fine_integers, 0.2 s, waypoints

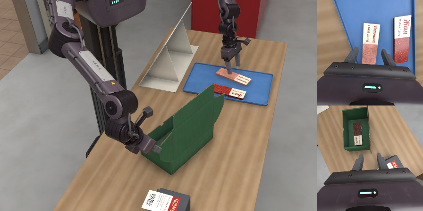R 613 -262 235, -7 57 -82, 99 11 0, 40. L 355 445 64, 24 5 -97, 21 -98 0, 69. Base. Camera 1316 -760 1168, -60 45 -66, 64 77 -5
61350,-26225,23450,-17554,-19593,-5474,3973,35509,44502,6361,-30771,-3206,-3816,6936,0,0,0

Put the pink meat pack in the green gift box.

61414,-26322,23380,-17553,-19580,-5474,3973,35595,44357,6368,-30753,-3136,-3804,6936,24,-7,0
